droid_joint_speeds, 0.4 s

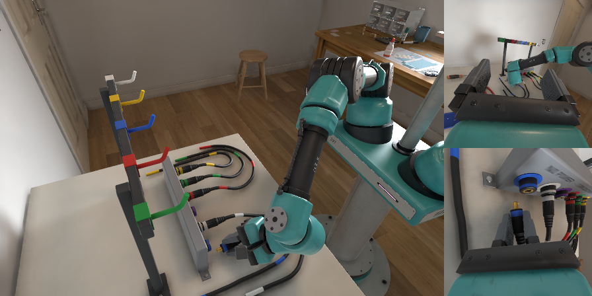R joints -34 75 59 100 -64 53, 723 160 44, 66 -43 -61, 14 -73 67, 21. L joints 56 3 135 96 93 24, 348 405 339, 85 -46 28, -47 -88 0, 94. Camera 864 480 665, -25 -72 -65, -94 33 1

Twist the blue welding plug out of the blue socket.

[0.10, -0.11, 0.10, 0.37, 0.38, 0.24, 1.00, 0.00, 0.00, 0.00, 0.00, 0.00, 0.00, 0.00]
